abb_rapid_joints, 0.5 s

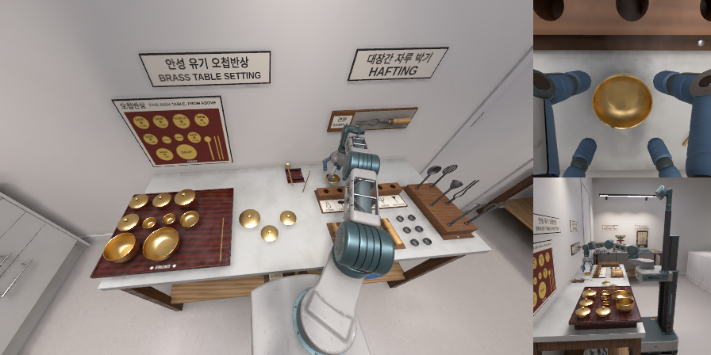R joints 41 -20 71 35 0 75 -65, 695 -298 67, -1 0 -100, 71 71 0, 95, tips 0 -57 158, 57 0 157, 0 57 157, -57 0 157. Torso joints 589. Base. Camera 21 155 781, 69 -6 -72, -9 -100 0
MoveAbsJ [40.9,-20.4,70.8,35.0,-0.3,74.7,-65.1], vmax, fine, tool0;
g_MoveTo 95.2;
Set_thumb [0.0,-57.2,157.7];
Set_index [57.2,0.0,157.3];
Set_middle [0.0,57.0,157.3];
Set_ring [-57.4,0.0,157.3];
Set_torso [588.7];
Set_base [0.0,0.0,0.0];

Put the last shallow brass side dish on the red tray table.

MoveAbsJ [40.2,-19.8,72.9,34.4,0.5,72.8,-65.8], vmax, fine, tool0;
Set_thumb [0.0,-57.4,158.1];
Set_index [58.0,0.0,157.4];
Set_middle [0.0,57.0,157.5];
Set_ring [-57.9,0.0,157.3];
